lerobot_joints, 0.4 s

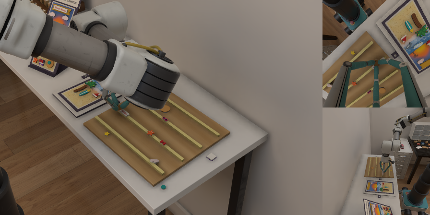R joints 54 24 -94 107 53 -83 62, 435 5 50, 0 -1 -100, 91 41 0, 11, tips 0 -10 198, 11 6 198, -11 6 199. Torso joints 531. Base. Camera -70 -912 925, 45 62 -65, 81 -59 0
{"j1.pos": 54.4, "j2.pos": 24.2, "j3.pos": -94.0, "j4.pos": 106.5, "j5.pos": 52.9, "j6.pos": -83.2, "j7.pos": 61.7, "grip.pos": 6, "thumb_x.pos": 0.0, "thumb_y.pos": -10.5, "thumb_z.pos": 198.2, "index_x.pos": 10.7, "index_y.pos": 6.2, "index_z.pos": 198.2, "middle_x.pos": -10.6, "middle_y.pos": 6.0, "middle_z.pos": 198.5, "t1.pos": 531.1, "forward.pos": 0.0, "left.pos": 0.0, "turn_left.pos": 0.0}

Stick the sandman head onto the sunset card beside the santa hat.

{"j1.pos": 49.9, "j2.pos": 10.2, "j3.pos": -92.1, "j4.pos": 99.2, "j5.pos": 49.3, "j6.pos": -88.1, "j7.pos": 83.3, "grip.pos": 0, "thumb_x.pos": 0.0, "thumb_y.pos": 0.3, "thumb_z.pos": 194.3, "index_x.pos": -4.1, "index_y.pos": -2.1, "index_z.pos": 192.2, "middle_x.pos": 4.5, "middle_y.pos": -2.1, "middle_z.pos": 192.4, "t1.pos": 531.0, "forward.pos": 0.0, "left.pos": -0.1, "turn_left.pos": 0.0}
